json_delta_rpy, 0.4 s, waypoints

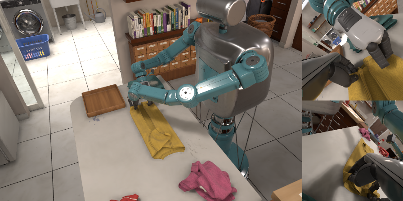R 429 -166 20, 0 0 -100, 2 100 0, 0, tips 14 44 122, 21 55 125, 4 55 124. L 526 -160 19, 0 0 -100, -12 99 0, 2, tips 17 -41 122, 22 -58 125, 5 -58 124. Base. Camera 758 908 899, -24 -76 -61, -93 35 -7

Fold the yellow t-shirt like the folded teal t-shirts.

{"right": {"position": {"x": -0.9, "y": 11.4, "z": 30.4}, "rotation": {"roll": -1.2, "pitch": 0.1, "yaw": 0.0}, "thumb": {"thumb_x": 4.5, "thumb_y": 22.8, "thumb_z": -11.2}, "index": {"index_x": -1.0, "index_y": -16.4, "index_z": -7.4}, "middle": {"middle_x": 0.0, "middle_y": -8.0, "middle_z": -3.0}}, "left": {"position": {"x": -0.4, "y": 10.6, "z": 31.2}, "rotation": {"roll": -1.4, "pitch": -0.3, "yaw": 0.0}, "grip": 0.00, "thumb": {"thumb_x": 1.9, "thumb_y": -23.1, "thumb_z": -11.1}, "index": {"index_x": -2.2, "index_y": 17.6, "index_z": -7.4}, "middle": {"middle_x": 0.1, "middle_y": 6.9, "middle_z": -3.0}}, "base": {"forward": -0.1, "left": 0.0, "turn_left": 0.0}}
